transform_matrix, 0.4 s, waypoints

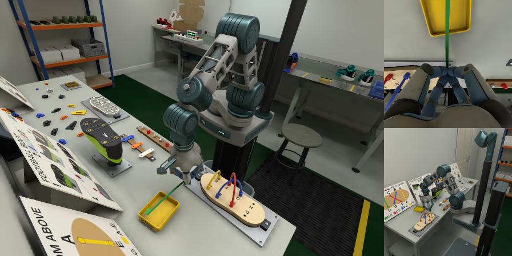R 452 160 68, -19 -2 -98, -65 -75 14, 5, tips 0 -13 158, 12 0 158, 0 11 157, -11 0 157. Base. Camera 817 487 609, -62 -55 -57, -70 71 7
matrix: 0.735 -0.650 -0.192 0.452 -0.665 -0.746 -0.018 0.160 -0.132 0.141 -0.981 0.068; gripper: 0.005; thumb: 0.000 -0.013 0.158; index: 0.012 0.000 0.158; middle: 0.000 0.011 0.157; ring: -0.011 0.000 0.157
base: 0.000 0.000 0.000

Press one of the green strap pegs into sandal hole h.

matrix: 0.784 -0.572 -0.242 0.473 -0.598 -0.800 -0.043 0.210 -0.169 0.179 -0.969 0.057; gripper: 0.000; thumb: 0.000 -0.007 0.155; index: 0.003 0.000 0.153; middle: 0.000 0.004 0.153; ring: -0.004 0.000 0.153
